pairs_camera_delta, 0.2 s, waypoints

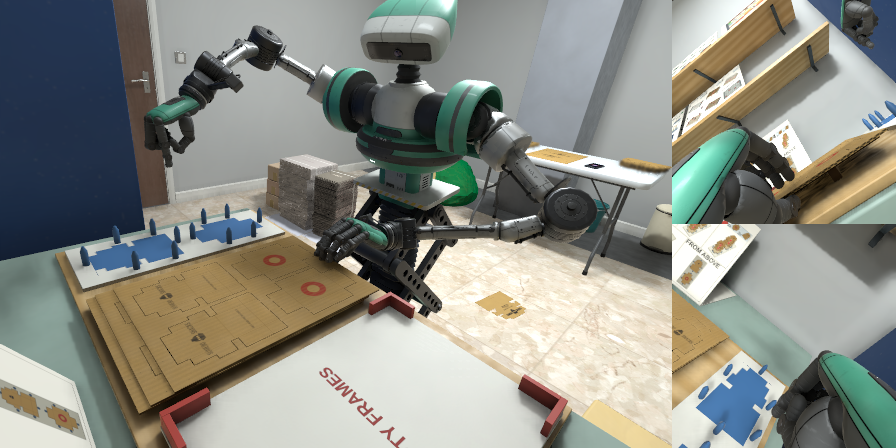R -341 -128 756, -13 96 24, -61 11 -79, 0, tips 21 44 80, 18 48 125, 6 44 75, -10 40 67, -22 39 60. L -23 66 743, -72 63 -30, 33 69 65, 15, tips 15 -32 125, 21 -62 125, 4 -62 125, -13 -62 122, -27 -64 109. Base. Camera 1279, 8 -91 -41

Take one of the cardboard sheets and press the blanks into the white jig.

R: position x=+0 y=+0 z=+0 thumb thumb_x=+0 thumb_y=+0 thumb_z=+0 index index_x=-1 index_y=+0 index_z=+0 middle middle_x=+0 middle_y=-1 middle_z=+1 ring ring_x=+0 ring_y=+0 ring_z=+0 little little_x=+0 little_y=+1 little_z=+0 | L: position x=-1 y=-1 z=-2 grip=-11 thumb thumb_x=+0 thumb_y=-6 thumb_z=+0 index index_x=+0 index_y=+5 index_z=+0 middle middle_x=+0 middle_y=+5 middle_z=+0 ring ring_x=+0 ring_y=+6 ring_z=+0 little little_x=+0 little_y=+5 little_z=+0 | base forward=+0 left=+0 turn_left=+0.0
